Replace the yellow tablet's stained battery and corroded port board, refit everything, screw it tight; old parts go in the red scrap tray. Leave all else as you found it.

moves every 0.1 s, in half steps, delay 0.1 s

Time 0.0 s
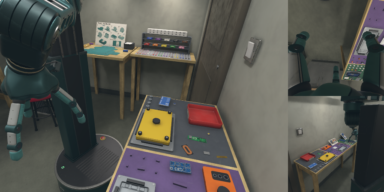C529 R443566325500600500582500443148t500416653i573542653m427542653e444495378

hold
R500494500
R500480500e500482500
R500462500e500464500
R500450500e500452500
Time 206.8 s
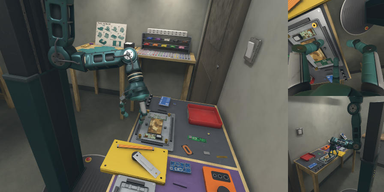C529 R497602393500600500445500583063t500458652i534519652m466519652e421546406

R499502541502464500500t500500501
R499508531500474500500t500498501
R499514521500482500500
R500510510
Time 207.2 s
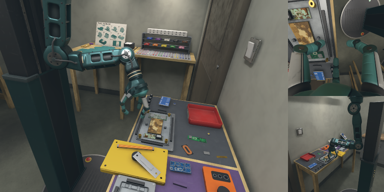C529 R497603400500600500428500570067t500457653i536521652m464521652e419546405

hold
hold
hold
B504500500
B517500501
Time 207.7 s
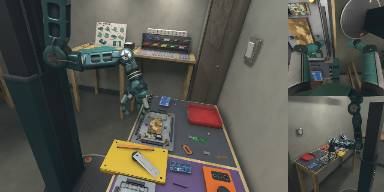C529 R497603400500600500428500570067t500457653i536521652m464521652e419546404

B533500502
B546500503
B550500504
B544500503
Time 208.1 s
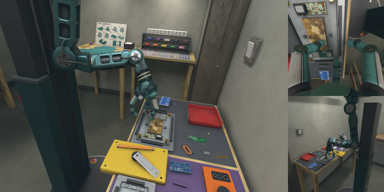C529 R513604397500600500428500570067t500457653i536521652m464521652e435546401

B531500503
hold
R484494503
hold
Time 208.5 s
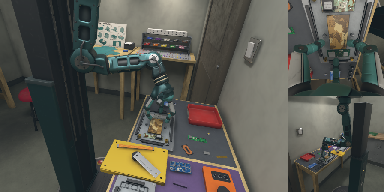C529 R522604395500600500428500569067t500457653i536521652m464521652e443546399

hold
hold
hold
hold
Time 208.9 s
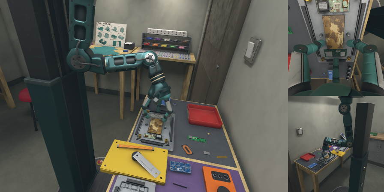C529 R521604395500600500428500569067t500457653i536521652m464521652e443546399

hold
hold
hold
R502502500
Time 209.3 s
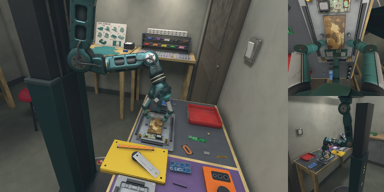C529 R520603395500600500428500569067t500457653i536521652m464521652e443546399

R506516499
R504528499500498500500
R500530500
R498522500
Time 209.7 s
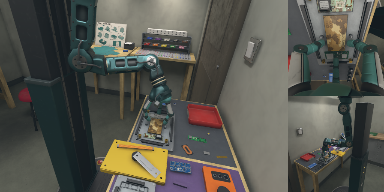C529 R521608395500600500427500569067t500457653i536521652m464521652e443546399

R500512500
hold
R502502500
hold
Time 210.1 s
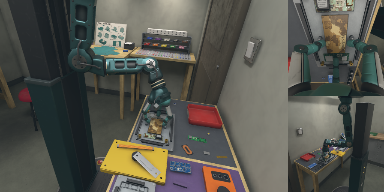C529 R521609395500600500427500569066t500459653i536521652m464521652e443546399

Rt500503499i498499500m502499500
Rt500505500i493496500m507496500
Ri491495500m509495500
Rt500504500i496498500m504498500
